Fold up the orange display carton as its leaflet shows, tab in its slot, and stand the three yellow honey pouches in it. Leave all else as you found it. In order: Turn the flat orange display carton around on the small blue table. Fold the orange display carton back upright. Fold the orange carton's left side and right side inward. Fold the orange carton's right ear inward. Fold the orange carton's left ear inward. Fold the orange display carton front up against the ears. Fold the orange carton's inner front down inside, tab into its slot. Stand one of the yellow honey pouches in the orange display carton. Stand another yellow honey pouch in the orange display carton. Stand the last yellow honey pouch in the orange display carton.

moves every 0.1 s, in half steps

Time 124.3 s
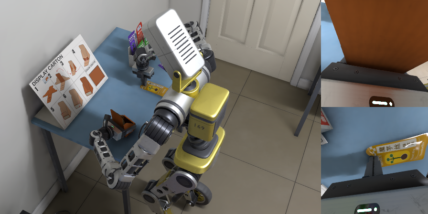C549 R485900630505600498588495453002e547815643 L467891557566527570573500431083e463862455

R508452496
R516434491
R526420486
R534410482
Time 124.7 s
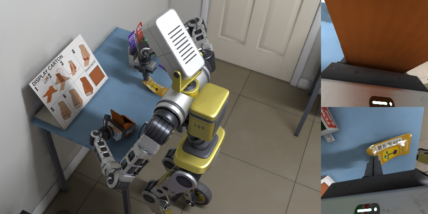C549 R488886628504600498588496453002e553810644 L467891557566527570573500431083e463862455

R531404461498488499500
R523404434498474499500
R516408416500464500500
R506414412499458502500
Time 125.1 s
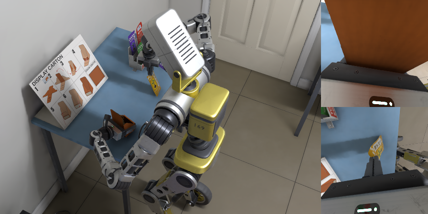C549 R493868618504600498593496465002e558804645 L467891557566527570573500431083e463862456

R496424417499456502500e453472502
R487434423498456499500
R478448429498458499500
R473464433499460502500
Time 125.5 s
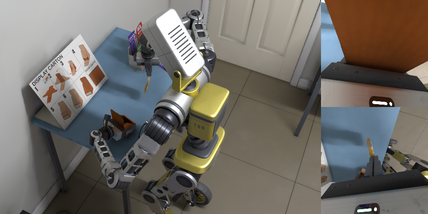C549 R491851599504600500600496500002e545799644 L467891557566527570573500431083e463861456

R467478434499458502500
R464488432499456502500
R462492431499456502500e422490476
R462494431498456503500e423488467
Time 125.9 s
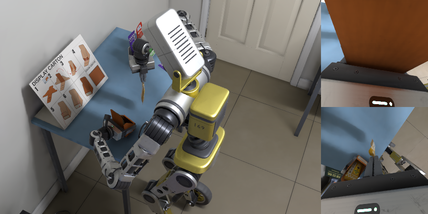C549 R484847584503600500595497532002e528797640 L467891557566528570573500431083e463861456

R466494436498460503500
R471496444499464502500
R475496454499470502500
R480498465499476502500
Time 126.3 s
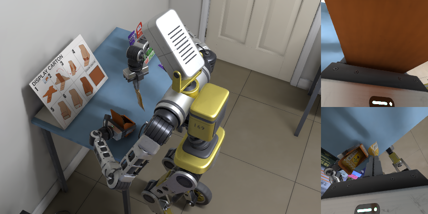C549 R477846572501600500582499557002e515796633 L467891557566527570573500431083e463862455

R485498473499480502500
R486498474499484502500
R486498471499482502500
R483496469502480501500
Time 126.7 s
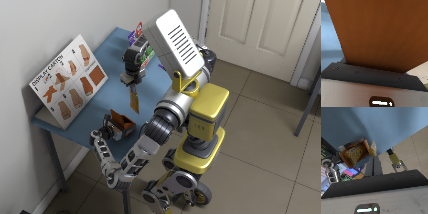C549 R474846566500600500575500566002e509796628 L467891557566527570573500431083e463862455

R487496477502484501500
hold
hold
hold
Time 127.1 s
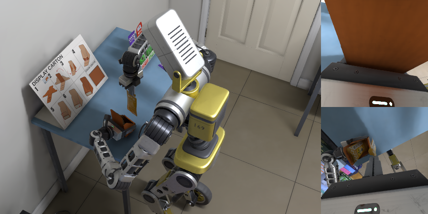C549 R472845562500600500568500573002e506795626 L467891557566528570573500431083e463862455

hold
hold
hold
hold
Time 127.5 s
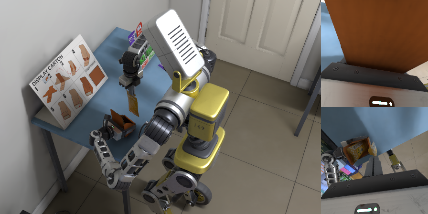C549 R472845562500600500569500573002e506795626 L467891557566527570573500431083e463862455

hold
hold
hold
hold
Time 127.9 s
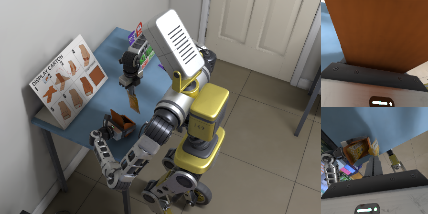C549 R472845562500600500569500573002e506795626 L467891557566527570573500431083e463862455

hold
hold
hold
hold
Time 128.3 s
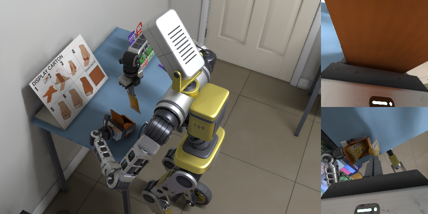C549 R472845562500600500569500573002e506795626 L467891557566527570573500431083e463862455

hold
hold
hold
hold
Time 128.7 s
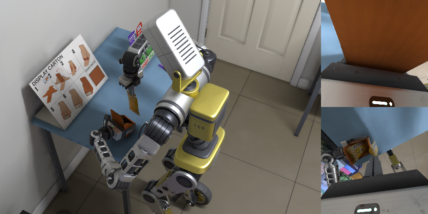C549 R472845562500600500569500573002e506795626 L467891557566528570573500431083e463862455

hold
hold
hold
hold
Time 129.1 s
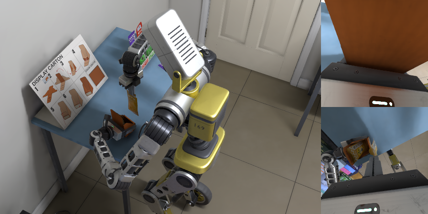C549 R472845562500600500569500573002e506795626 L467891557566528570573500431083e463862455

hold
hold
hold
hold
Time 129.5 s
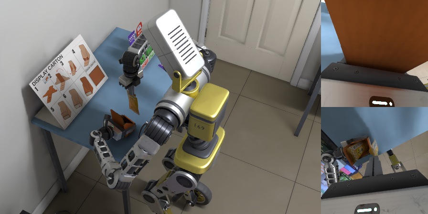C549 R472845562500600500569500573002e506795626 L467891557566527570573500431083e463862455

hold
hold
hold
R491502492
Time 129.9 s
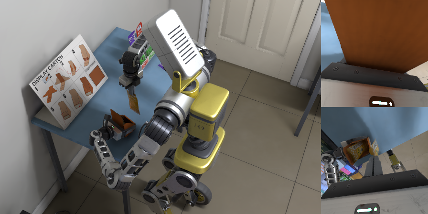C549 R472845562500600500569500573002e506795626 L467891557566527570573500431083e463862455

R484504484
R482504480 L499500502
R484502482
R487502484 L499498502
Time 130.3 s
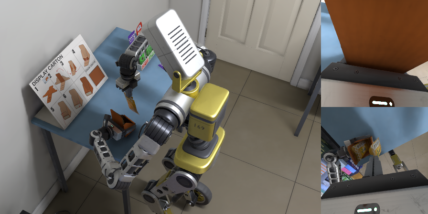C549 R469846559500600500569500573002e502795622 L467891557566527570573500431083e463862456

R487502487 L497498501
R487502487
R487502487
R491504489
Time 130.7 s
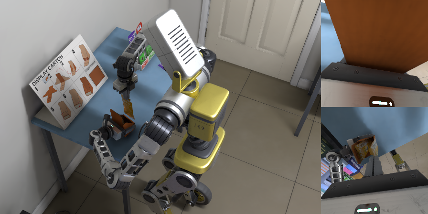C549 R466846556500600500569500573002e499796619 L467891557566527570573500431083e463862456

R491506492
R491510492
R492518490
R491526492
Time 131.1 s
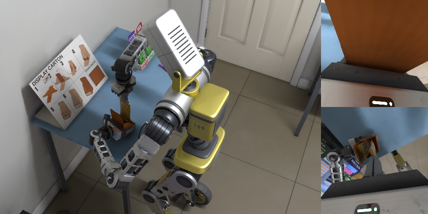C549 R464849554500600500569500573002e497797617 L467891557566527570573500431083e463862456

R493530493
R498532496 L501500498
R500534500
R502530501 L501500498
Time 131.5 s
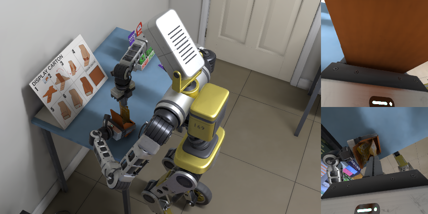C549 R463856553500600500569500573002e497801616 L467891557566527570573500431083e463862456

R503526502
R502518501 L503500499
R502510501
hold
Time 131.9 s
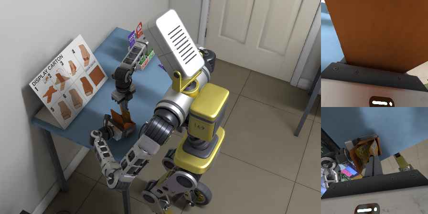C549 R463860553500600500569500573002e497803617 L467891557566527570573500431083e463862455

R500502500
hold
hold
hold
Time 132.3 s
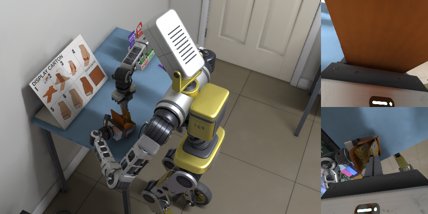C549 R463861553500600500569500573002e497803617 L467891557566527570573500431083e463862455

R500504500
R502508501
R500510500
R498506499
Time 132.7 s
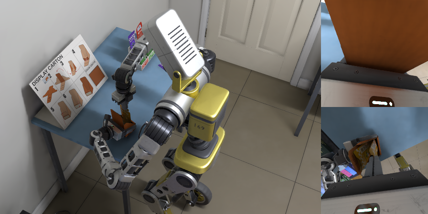C549 R464862553500600500569500573002e497804617 L467891557566528570573500431083e463862455

R493504496
R491504492
R489504488
R487502487
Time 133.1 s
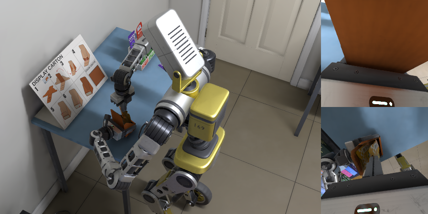C549 R462863552500600500569500573002e495804615 L467891557566528570573500431083e463862455

R488502485
R489504488 L500500500
R493504493
hold
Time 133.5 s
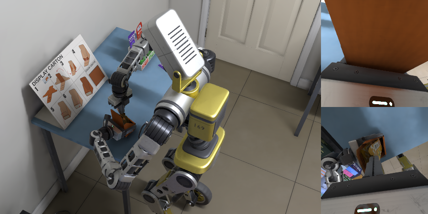C549 R460864549500600500569500573002e494805612 L467891557566527570573500431083e463862455

R498500499
hold
hold
hold
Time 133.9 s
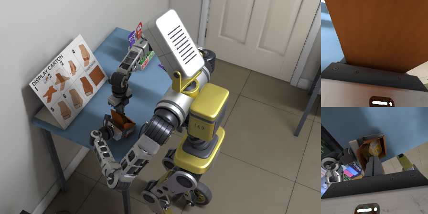C549 R459864549500600500569500573002e493805612 L467891557566527570573500431083e463862455

hold
hold
hold
hold
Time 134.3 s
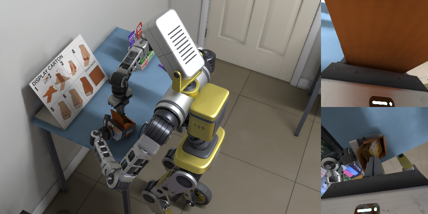C549 R459864549500600500569500573002e493805612 L467891557566527570573500431083e463862455

hold
hold
hold
hold
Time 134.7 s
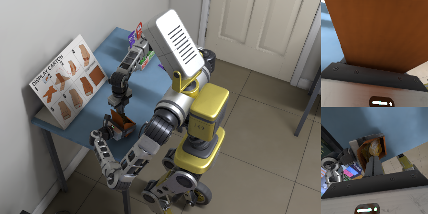C549 R459864549500600500569500573002e493805612 L467891557566527570573500431083e463862455

R500500500500500500513
hold
hold
hold
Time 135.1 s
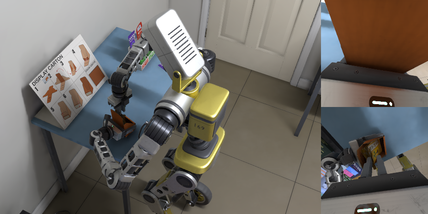C549 R459864549500600500569500573015e493805612 L467891557566528570573500431083e463862455

R500494500
R500480500
R500462500
R500444500
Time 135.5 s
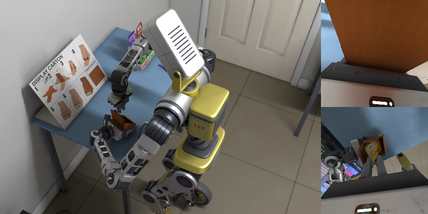C549 R459859549500600500569500573015e493803612 L467891557566527570573500431083e463862455

R505444511494518501500
R510458531486556507500
R515472546480584511500
R518482551478592511500e567500569
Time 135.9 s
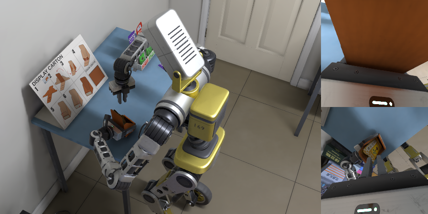C549 R461850553495600494586507551015e501800621 L467891557566527570573500431083e463862455

R517488553478594511500e573500567 L500502500499500502500
R516492555478594511500 L500502500498500503500
R515496553477594513500 L502502501498500503500
R515500556477594513500 L502504501496500502500
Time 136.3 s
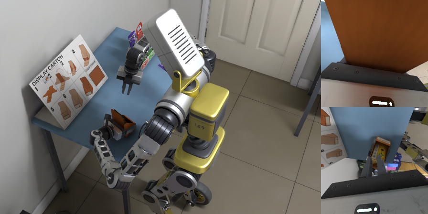C549 R465847566475596486594520472015e517801635 L467891557566529570573500431083e463861455

R516502555479590510500 L502504501495500504500
R512504549482580509500 L500504500497500505500
R511506541484566509500 L500504500497500505500
R509504530488548507500 L502504501495500504500
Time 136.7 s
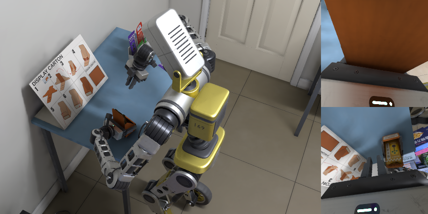C549 R468848577461591491559518421015e531804641 L468892557565533569573500431083e462861455

R506502519493530503500 L501502503495500504500
R502502508497514501500 L500504500
L500504500498500503500
hold
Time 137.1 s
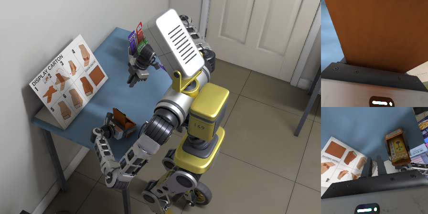C549 R468849580458591494547516413015e533805642 L468893557564536568573500431083e462860455

hold
hold
hold
hold
L500500500500500500517
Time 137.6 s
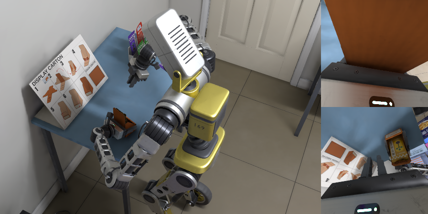C549 R468849580458591494547516413015e533805642 L468893557564537568573500431083e462860455

hold
hold
hold
L496498495
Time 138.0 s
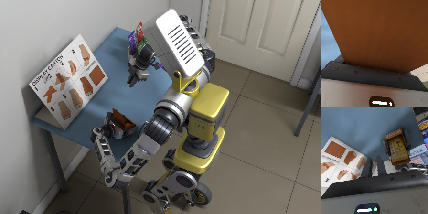C549 R468849580458591494547516413015e533805642 L468893557564537568573500431100e462860455

L485490483
L471482468
L455474452
L444468443
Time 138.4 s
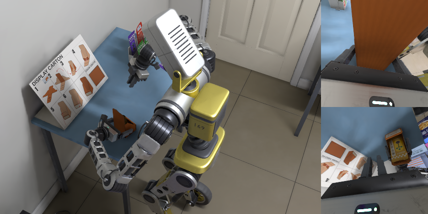C549 R468849580458591494547516413015e533805642 L460889549563537568573500432100e460857450

L445466439500496500500
L457470439500488500500
L476476440500478500500
L490482450500476500500
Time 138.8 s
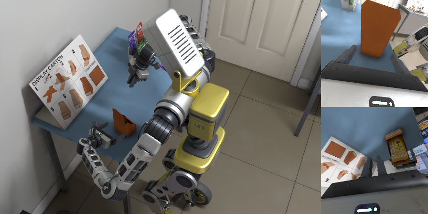C549 R468849580458591494547516413015e533805642 L452883537557538573579500439100e460851437

L498492474
hold
hold
hold
hold
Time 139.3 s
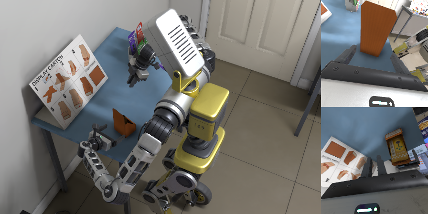C549 R468849580458591494547516413015e533805642 L452882534553538576582500443100e462849433

hold
hold
hold
hold
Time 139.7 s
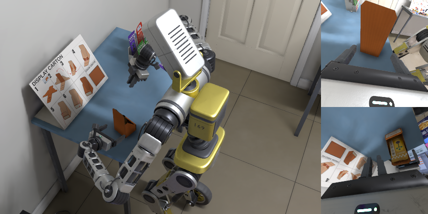C549 R468849580458591494547516413015e533805642 L452882534553537576582500443100e462849433

hold
hold
hold
hold
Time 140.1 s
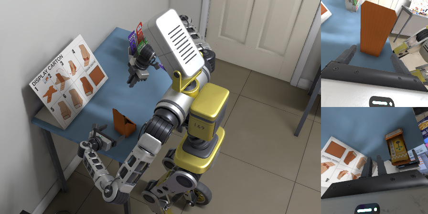C549 R468849580458591494547516413015e533805641 L452882534553537576582500443100e462849433

hold
hold
hold
hold
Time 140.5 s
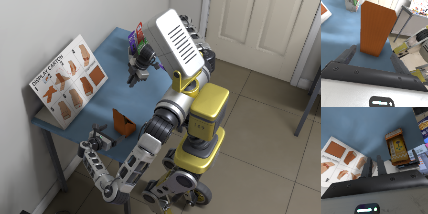C549 R468849580458591494547516413015e533805641 L452882534553537576582500443100e462849433

done
